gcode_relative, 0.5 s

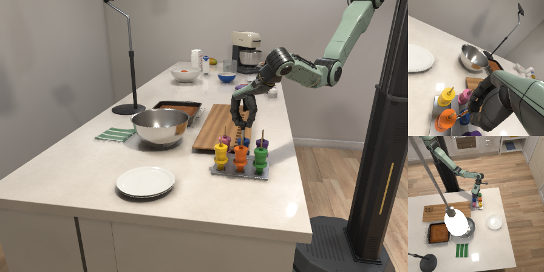R 547 449 192, 0 0 -100, 77 -63 0, 21, tips 13 33 148, 31 73 150, 8 74 150, -14 52 67. Base. Camera 495 1556 588, 16 -91 -38, -98 -18 0

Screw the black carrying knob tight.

G91 G1 X0.0 Y0.0 Z0.0 A-0.1 B-0.1 C1.6 S23.3
M100 (thumb) -16.0 -19.9 5.4
M100 (index) 2.7 13.3 4.1
M100 (middle) 0.6 9.7 3.2
